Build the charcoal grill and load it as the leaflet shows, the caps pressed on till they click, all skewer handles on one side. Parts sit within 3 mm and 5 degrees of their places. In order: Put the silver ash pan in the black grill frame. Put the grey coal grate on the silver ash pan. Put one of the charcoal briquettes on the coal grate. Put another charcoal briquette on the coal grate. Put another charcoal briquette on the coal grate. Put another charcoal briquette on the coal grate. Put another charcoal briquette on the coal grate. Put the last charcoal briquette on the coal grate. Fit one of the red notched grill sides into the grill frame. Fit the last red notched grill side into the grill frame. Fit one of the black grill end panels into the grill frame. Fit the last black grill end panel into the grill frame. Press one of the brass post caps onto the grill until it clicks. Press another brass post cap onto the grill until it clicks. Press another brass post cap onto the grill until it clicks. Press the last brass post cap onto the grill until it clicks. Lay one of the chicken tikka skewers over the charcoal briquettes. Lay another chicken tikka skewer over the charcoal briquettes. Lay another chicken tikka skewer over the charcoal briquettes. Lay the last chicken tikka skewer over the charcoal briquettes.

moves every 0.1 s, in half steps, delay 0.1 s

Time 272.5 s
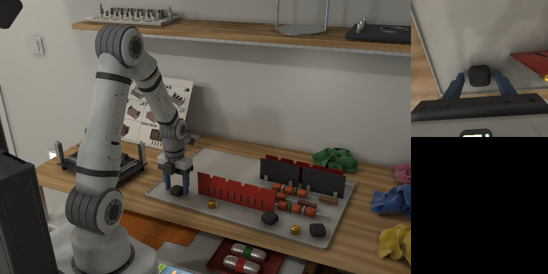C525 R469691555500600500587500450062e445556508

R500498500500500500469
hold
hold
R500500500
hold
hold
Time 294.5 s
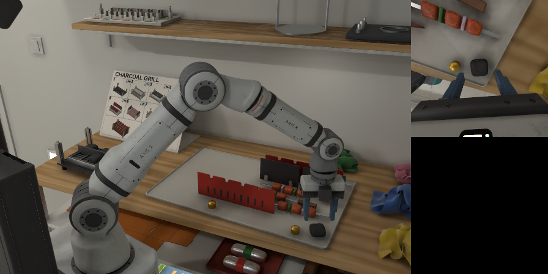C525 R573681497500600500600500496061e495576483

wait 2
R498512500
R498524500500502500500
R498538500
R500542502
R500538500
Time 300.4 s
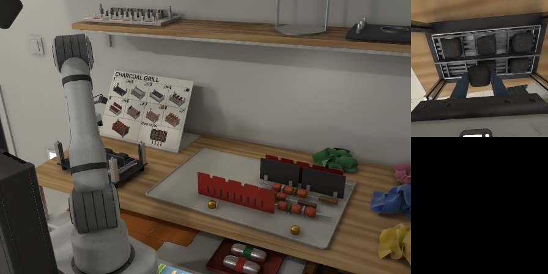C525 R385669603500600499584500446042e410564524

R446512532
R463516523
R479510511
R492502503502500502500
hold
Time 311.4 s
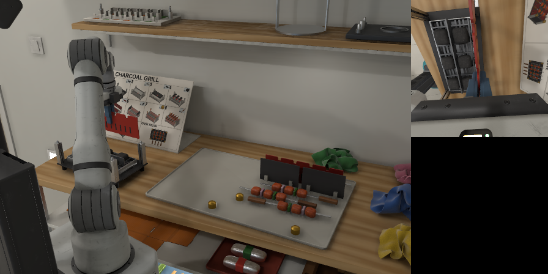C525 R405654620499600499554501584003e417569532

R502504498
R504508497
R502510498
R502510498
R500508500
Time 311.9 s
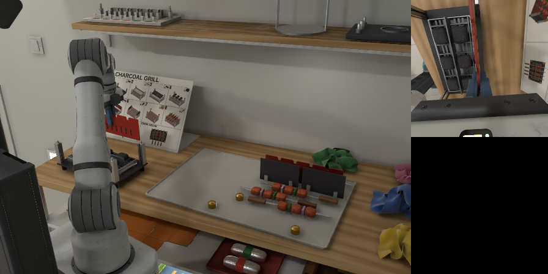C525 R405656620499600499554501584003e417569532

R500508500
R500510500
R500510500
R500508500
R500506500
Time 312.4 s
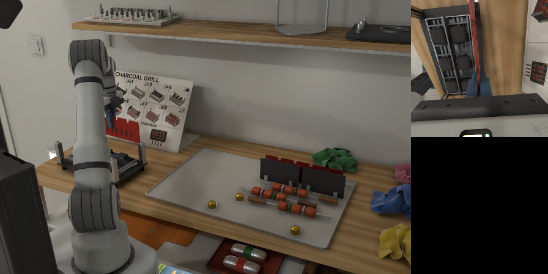C525 R405658620499600499554501584003e417570533

hold
hold
hold
R500516498
R500532498
R500546500
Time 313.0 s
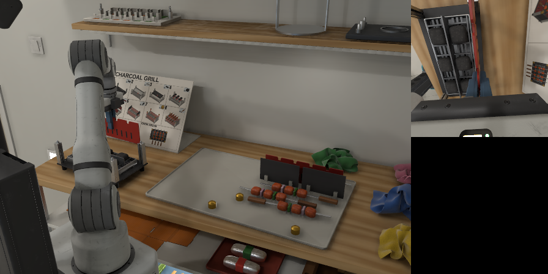C525 R405660620499600499554501584003e417570534

R500546502
R500550498
R500548498
R500542500
R500536500
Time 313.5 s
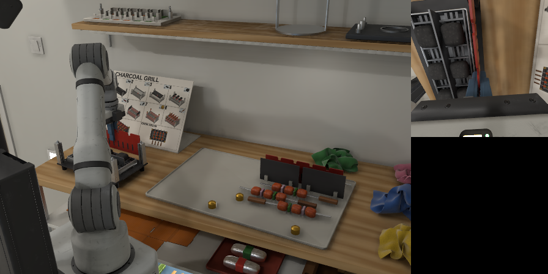C525 R405672620500600499554501584003e417573537

R500528500
R500518500
R500508500
hold
hold
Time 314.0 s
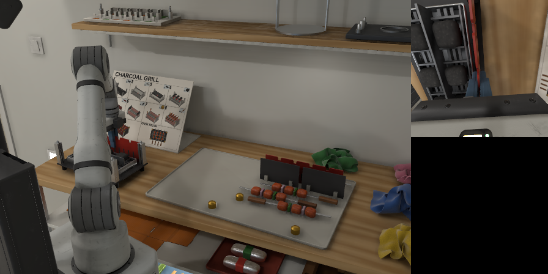C525 R405679620500600499554501584003e416575540

R500498500
hold
hold
hold
R500500500500500500515
R500500500500500500511
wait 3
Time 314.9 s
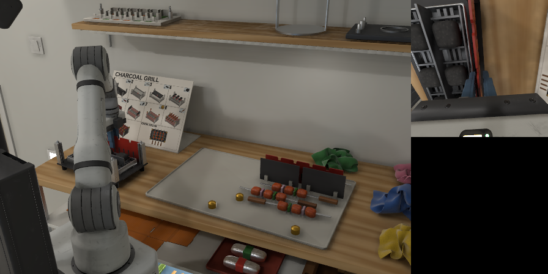C525 R405679620500600499554501584014e416575540

hold
hold
hold
R500476500
R502452500
R506420499
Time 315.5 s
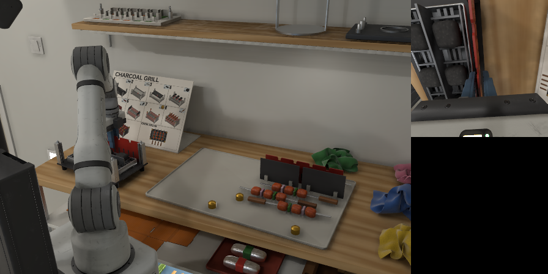C525 R405678620500600499554501584014e416575539

R517408494500500500507
R544412486
R573432476
R597458470
R606476467
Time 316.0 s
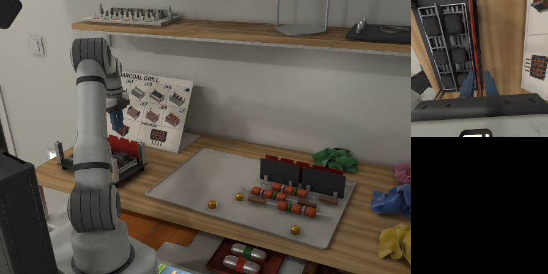C525 R414658617499600500554501584021e421567531

R610492466500498500500
R610500466
R610504466500498498500
R610504466
R610504464
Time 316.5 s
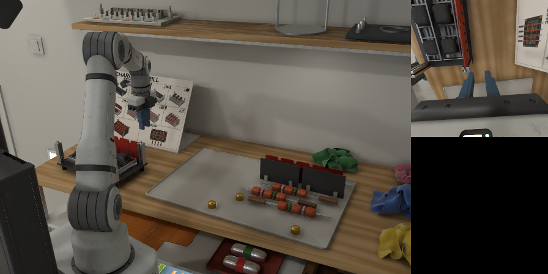C525 R441655609499600500553501585021e432563524

R610506464
R610508464
R610506466500498500500
R610504466
R610506464
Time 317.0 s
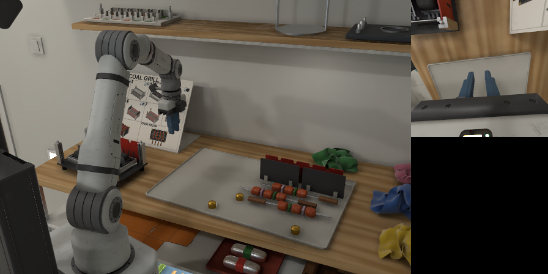C525 R468657600499600500552501585021e442562520

R610506464500498498500
R610506464
R610506464
R610506464
R610506466
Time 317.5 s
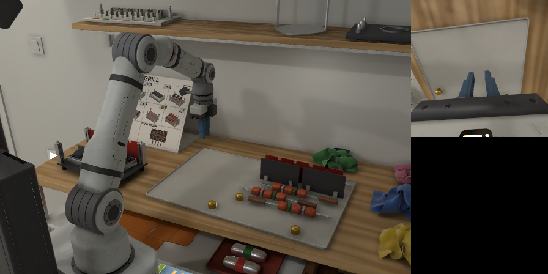C525 R496658592499600500551501586021e453564518

R610506466
R610506464500498498500
R610506464
R608506465
R608506467
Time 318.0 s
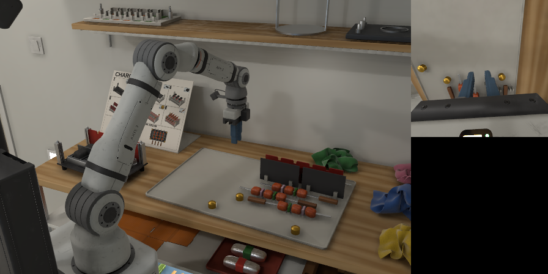C525 R521660584499600500550500586021e467569518

R610506466
R610506466500498500500
R610508466
R608508467
R608510467
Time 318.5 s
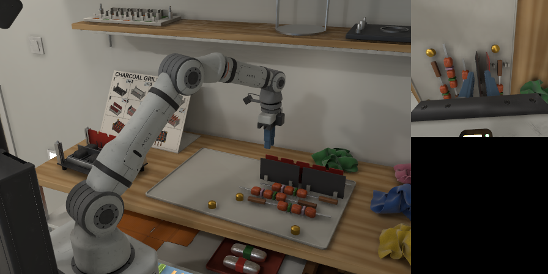C525 R551662575499600500549500587021e483580518

R602514468
R585518472
R564518479
R537522489
R518526496
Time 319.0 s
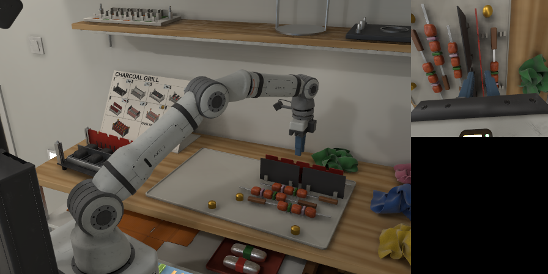C525 R575665568499600500549500587021e498596518

R504518499
R500508500
hold
hold
R500518500500498500500
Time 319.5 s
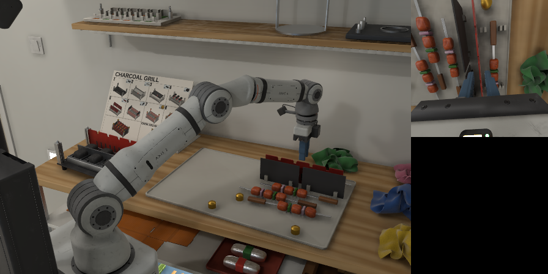C525 R577669567499600500549500587021e499598518

R500536500
R500556500
R500558500
R500554500
R500544500
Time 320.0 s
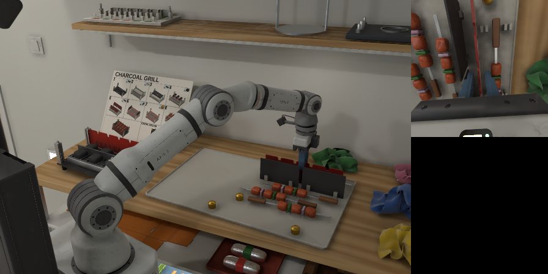C525 R577680567499600500549500587021e501601519

R500526500
hold
hold
R500498498500500500479
hold
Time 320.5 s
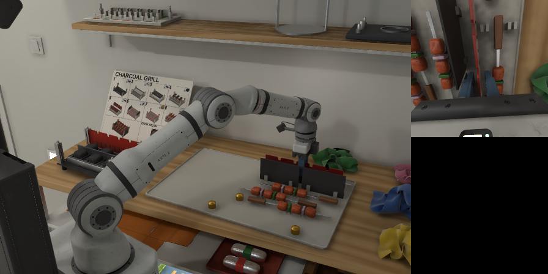C525 R577684567499600500549500587021e501603519

hold
hold
hold
hold
R498476500
R494450501
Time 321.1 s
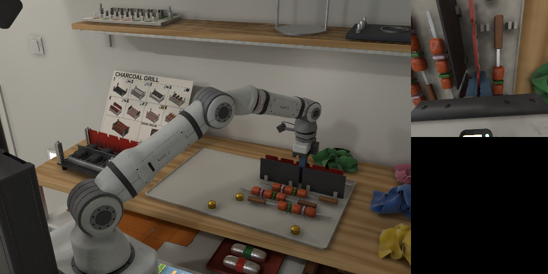C525 R577684567499600500549500587003e501602519

R480416503
R462400505
R439402509500502500500
R419418511
R401440516
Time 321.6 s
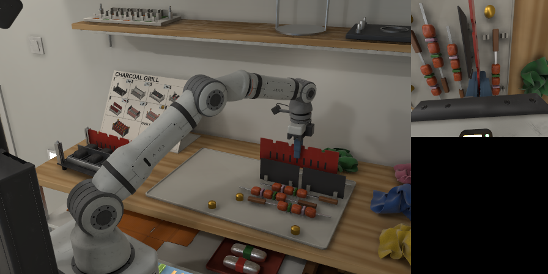C525 R570666568500600500549500587003e494591517

R391456517
R383474516
R381484517
R381490517500502500500
R381490517
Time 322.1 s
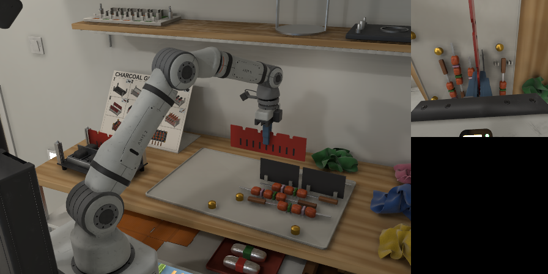C525 R543656572500600500550500587003e476572514

R381492515
R381492515
R381492515
R381492515
R381492515500502502500
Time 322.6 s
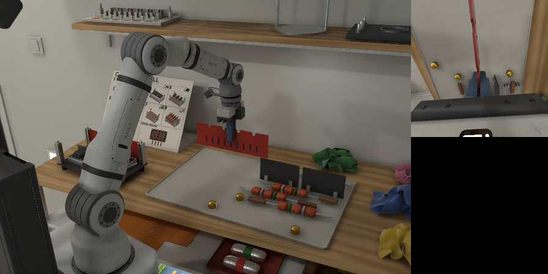C525 R513655576500600500550500586003e458561510

R383492512
R383492512
R381492513
R381492513
R380492511
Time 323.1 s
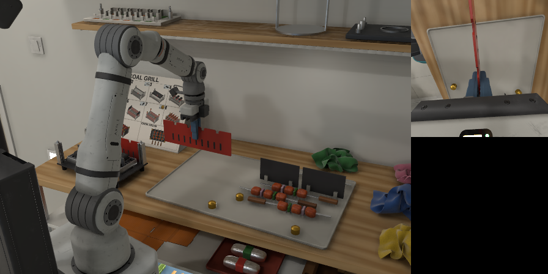C525 R483653579500600500551500586003e444555505

R380492511500502502500
R381492513
R381492513
R381494513
R379494513500502500500
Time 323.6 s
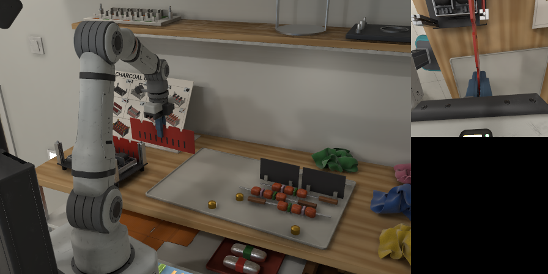C525 R454652582500600500552500585003e433552501

R379494513
R381494513
R381494513
R381496513
R379498513
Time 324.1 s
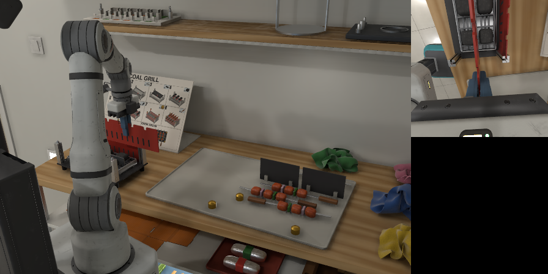C525 R424651584501600500553500585003e425552501

R381500513500502502500
R383500512
R396504510
R415506510
R438512507
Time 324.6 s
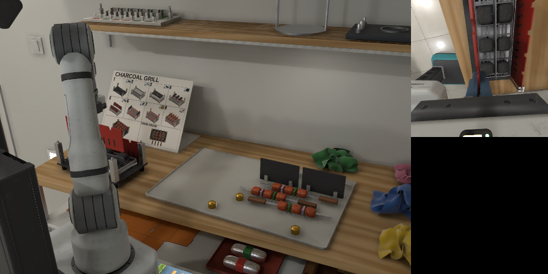C525 R395651587500600500554500584003e416554506

R456514506
R476510503
hold
R500498500
hold
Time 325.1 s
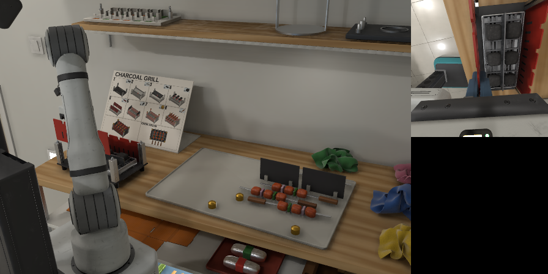C525 R385654588500600500554500584003e412556509

hold
hold
R502500500
R502504498
R504508497
R502510498
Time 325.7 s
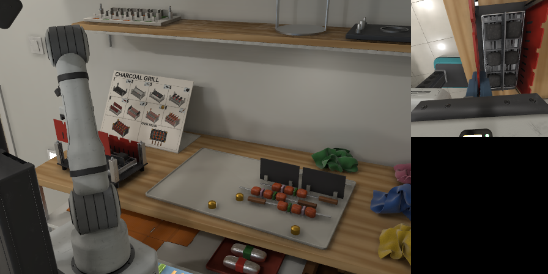C525 R385654588500600500554500584003e413556509

R500510500
R500510500
R500508500
R500508500
R500508500
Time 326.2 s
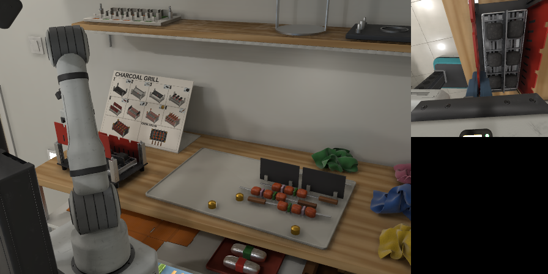C525 R386657588500600500554500584003e412556510

R500510498
hold
R500496500
hold
hold
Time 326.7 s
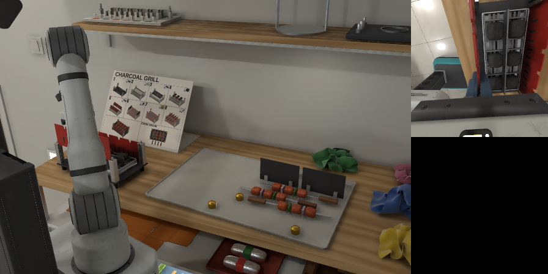C525 R385658588500600500554500584003e412557510

hold
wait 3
R500492500
R500488500
R500486500
hold
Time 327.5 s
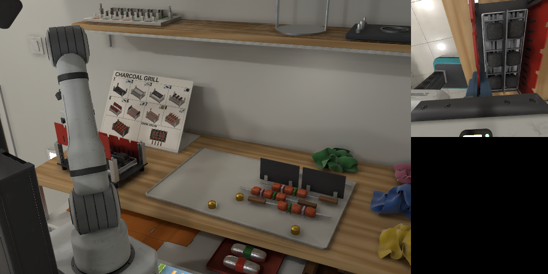C525 R385657588500600500554500584003e412556510

R500498500
R500504498
R500508498
R500510500
R500508500
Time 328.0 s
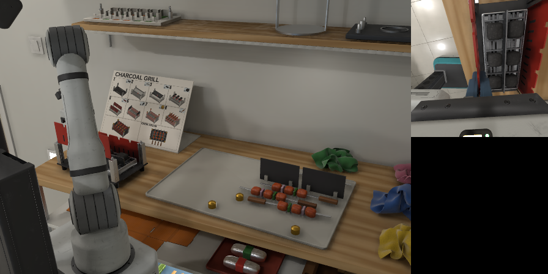C525 R385657588500600500554500584003e412556510

R502506500
hold
R500500500
hold
hold
hold
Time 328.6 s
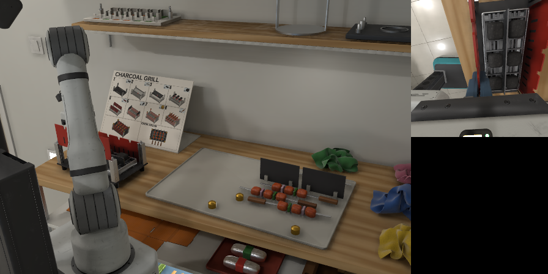C525 R386659588500600500554500584003e412557511

R500516500
R500534500
R500546500
R500548500
R500548500
R500548500
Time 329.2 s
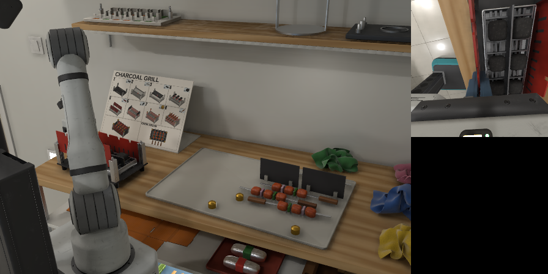C525 R386667588500600500554500584003e411559514

R500544500
R500538500
R500526500
R500518500
hold
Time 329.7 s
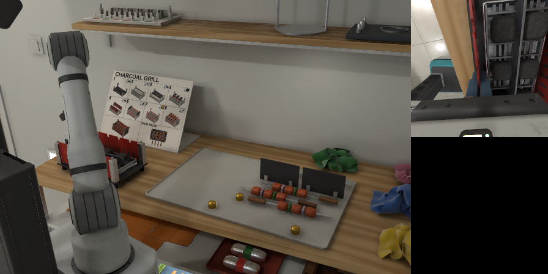C525 R386677588500600500554500584003e409562519

R500502498
hold
hold
R500498500
hold
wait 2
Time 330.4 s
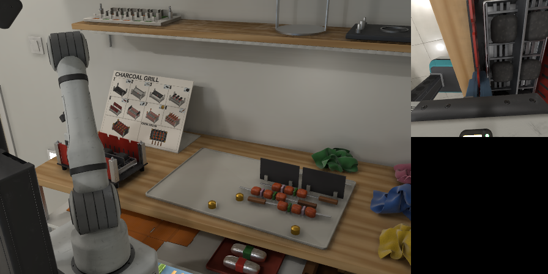C525 R386678588500600500554500584003e409562520

R500500500500500500514
R500500500500500500511
hold
hold
hold
